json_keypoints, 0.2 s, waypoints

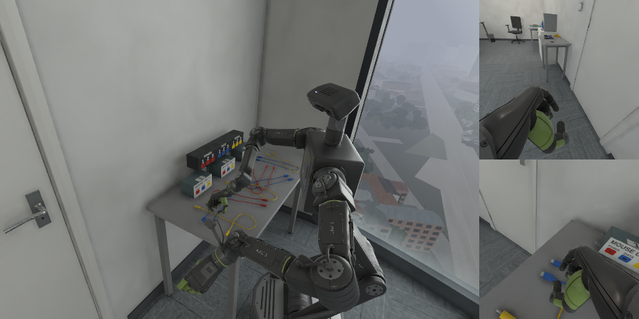R 482 -16 804, 6 39 -92, 99 -15 -1, 11, tips 17 29 106, 18 66 107, 6 43 74, -10 40 66, -21 39 60. L 476 427 901, 60 -22 -77, -35 -94 0, 11, tips 17 -28 106, 18 -66 108, 6 -43 74, -10 -40 66, -22 -39 60. Base. Camera 255 921 1609, 12 -88 -46, -99 -16 5
{"right": {"points": [475.4, -63.5, 914.1, 466.8, -14.1, 804.0, 497.3, -18.8, 803.8], "thumb": [17.4, 28.7, 106.3], "index": [17.6, 65.5, 107.3], "middle": [6.2, 43.5, 74.3], "ring": [-9.8, 40.1, 66.3], "little": [-21.3, 38.8, 59.9]}, "left": {"points": [403.3, 453.5, 993.0, 470.1, 412.0, 901.0, 480.9, 441.4, 901.0], "thumb": [17.4, -28.3, 106.1], "index": [17.6, -66.0, 107.6], "middle": [6.5, -43.2, 73.7], "ring": [-9.9, -40.1, 66.2], "little": [-21.5, -38.7, 59.6]}, "base": [0.0, 0.0, 0.000]}

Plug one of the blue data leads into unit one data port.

{"right": {"points": [474.4, -64.2, 896.2, 466.3, -13.8, 786.5, 497.0, -18.6, 786.4], "thumb": [17.4, 28.5, 106.3], "index": [17.6, 65.6, 107.3], "middle": [6.1, 43.9, 74.3], "ring": [-9.9, 40.2, 66.0], "little": [-21.0, 38.8, 60.2]}, "left": {"points": [403.3, 453.4, 992.9, 470.1, 411.7, 901.0, 481.0, 441.5, 900.9], "thumb": [17.4, -28.0, 106.0], "index": [17.6, -66.0, 107.5], "middle": [6.5, -43.6, 73.4], "ring": [-10.0, -40.6, 65.4], "little": [-21.0, -38.8, 59.1]}, "base": [-0.1, -0.2, 0.000]}
